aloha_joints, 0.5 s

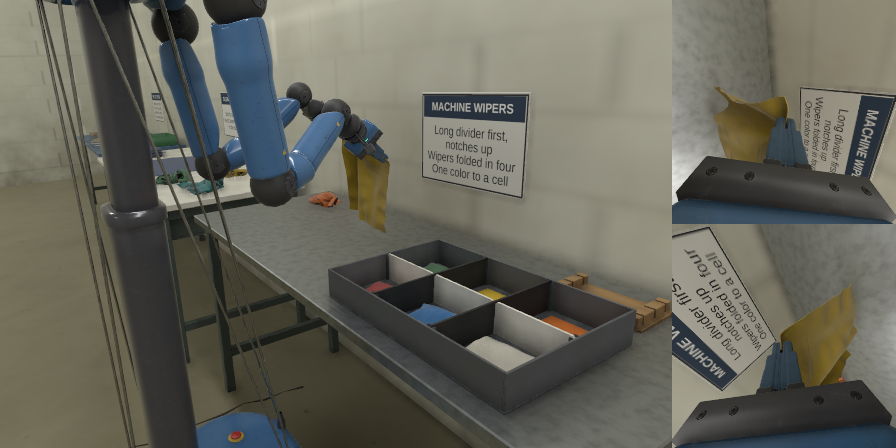R joints -31 5 114 -15 -69 -52, 566 9 287, 77 18 -61, -64 23 -74, 2. L joints -5 2 126 -6 -78 -98, 575 194 324, 77 3 -64, 63 -22 75, 2. Torso joints 815. Base. Camera -270 -1125 512, 49 82 -29, 85 -52 -5
[-0.088, 0.043, 2.197, -0.102, -1.369, -1.713, 0.02, -0.533, 0.087, 1.992, -0.258, -1.198, -0.913, 0.02, 0.815, 0.000, 0.000, 0.000]

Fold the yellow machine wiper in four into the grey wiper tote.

[-0.038, 0.046, 2.179, 0.016, -1.414, -1.560, 0.00, -0.533, 0.173, 2.008, -0.278, -1.401, -1.138, 0.00, 0.815, 0.000, 0.000, 0.000]
